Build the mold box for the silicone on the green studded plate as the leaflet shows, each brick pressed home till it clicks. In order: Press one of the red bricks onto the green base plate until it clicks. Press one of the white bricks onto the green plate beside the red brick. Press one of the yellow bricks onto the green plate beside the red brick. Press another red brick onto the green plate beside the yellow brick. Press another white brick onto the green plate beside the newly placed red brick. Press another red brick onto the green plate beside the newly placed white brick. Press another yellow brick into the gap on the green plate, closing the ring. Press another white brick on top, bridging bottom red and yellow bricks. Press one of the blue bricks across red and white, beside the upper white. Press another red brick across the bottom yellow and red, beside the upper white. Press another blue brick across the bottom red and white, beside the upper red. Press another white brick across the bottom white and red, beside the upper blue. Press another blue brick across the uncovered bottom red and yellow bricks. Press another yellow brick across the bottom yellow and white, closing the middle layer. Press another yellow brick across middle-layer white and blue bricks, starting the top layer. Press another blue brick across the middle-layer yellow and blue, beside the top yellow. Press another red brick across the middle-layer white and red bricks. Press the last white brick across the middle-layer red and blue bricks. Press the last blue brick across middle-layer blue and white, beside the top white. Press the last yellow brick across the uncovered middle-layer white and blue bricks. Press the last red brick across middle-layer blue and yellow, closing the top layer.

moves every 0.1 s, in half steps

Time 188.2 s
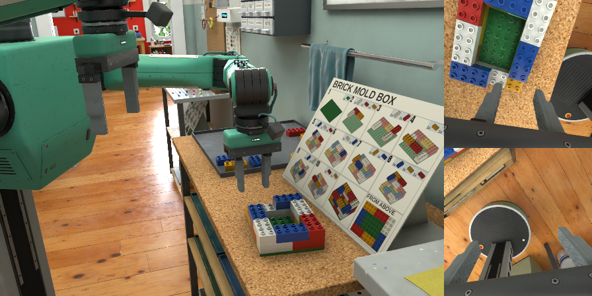C520 R459539396500600500481500402110e411502319 L514591442501600501403501475045e505543534

L488492580500462502500e495500571
L487496583500462502500e491500576
L487498585500462500500e487500577
L485498585500462500500e484504581
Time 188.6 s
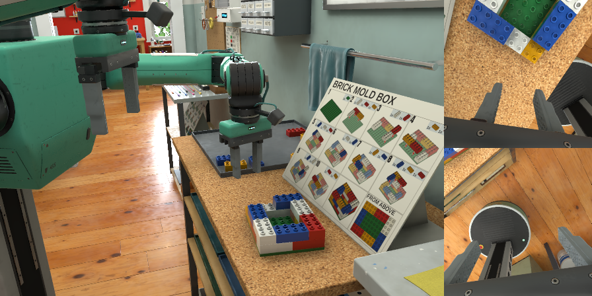C520 R459539396500600500481500402110e411502319 L512590461501600500416501446045e503543551

L485498585500462500500e480502582
L485500585501462502500
L487496583500462500500
L487502585500462500500
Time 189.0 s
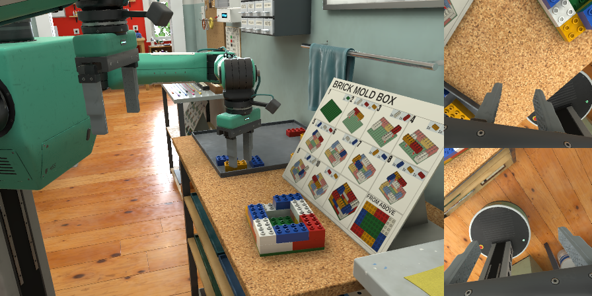C520 R459539396500600500481500402110e411502319 L509590478501600500434500425045e498543568

L487502585500462500500
L487504585501462502500
L487508583502462500500
L488512582500462500500
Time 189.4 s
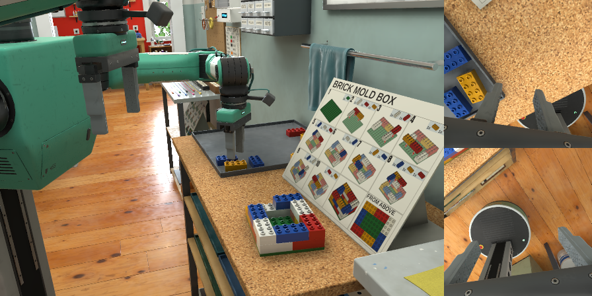C520 R459539396500600500481500402110e411502319 L506591496500600500457500410045e489544585

L486518579500464500500e449502572
L485520575500464500500e449500564
L488522565502462500500e456502553
L490522555502462500500
